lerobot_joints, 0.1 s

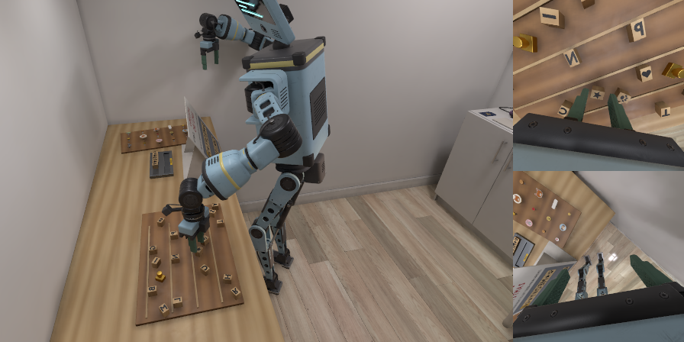R joints 108 34 -72 90 -84 111 -121, 480 -185 357, 0 0 -100, 0 -100 0, 110. L joints 92 128 -114 99 -89 59 -27, 41 689 54, -1 0 -100, 6 -100 0, 36. Torso joints 503. Base. Camera -423 1307 849, 32 -77 -56, -92 -40 2
{"right_j1.pos": 108.0, "right_j2.pos": 33.7, "right_j3.pos": -72.1, "right_j4.pos": 90.3, "right_j5.pos": -83.8, "right_j6.pos": 111.4, "right_j7.pos": -121.3, "right_grip.pos": 100, "left_j1.pos": 92.0, "left_j2.pos": 128.5, "left_j3.pos": -114.0, "left_j4.pos": 99.4, "left_j5.pos": -89.5, "left_j6.pos": 58.7, "left_j7.pos": -27.0, "left_grip.pos": 33, "t1.pos": 502.8, "forward.pos": 0.0, "left.pos": 0.0, "turn_left.pos": 0.0}

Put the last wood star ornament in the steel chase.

{"right_j1.pos": 108.0, "right_j2.pos": 33.7, "right_j3.pos": -72.1, "right_j4.pos": 90.3, "right_j5.pos": -83.8, "right_j6.pos": 111.4, "right_j7.pos": -121.3, "right_grip.pos": 100, "left_j1.pos": 92.7, "left_j2.pos": 127.5, "left_j3.pos": -116.5, "left_j4.pos": 98.1, "left_j5.pos": -89.6, "left_j6.pos": 56.7, "left_j7.pos": -27.2, "left_grip.pos": 33, "t1.pos": 502.7, "forward.pos": -0.1, "left.pos": 0.1, "turn_left.pos": 0.0}
